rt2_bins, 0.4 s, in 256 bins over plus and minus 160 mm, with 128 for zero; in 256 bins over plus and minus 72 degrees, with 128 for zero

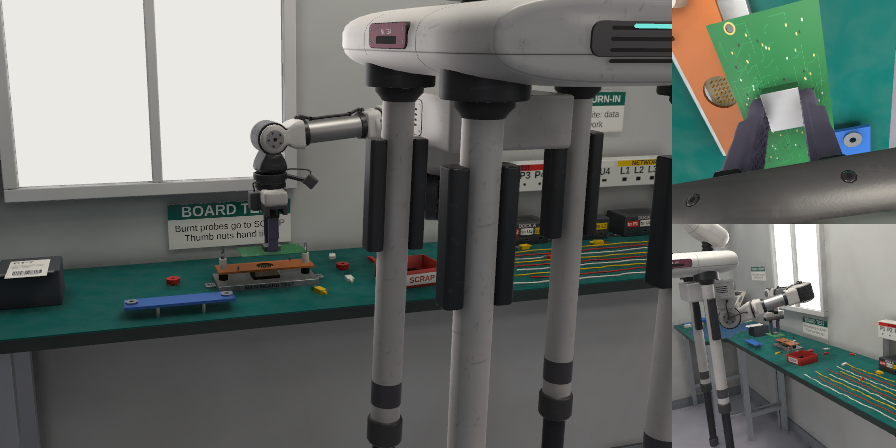R 570 247 106, 1 0 -100, -100 0 -1, 27. Base. Camera -934 565 520, 93 -28 -23, -29 -96 1

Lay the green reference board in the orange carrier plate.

0 172 129 117 128 128 128 255 128 128 128
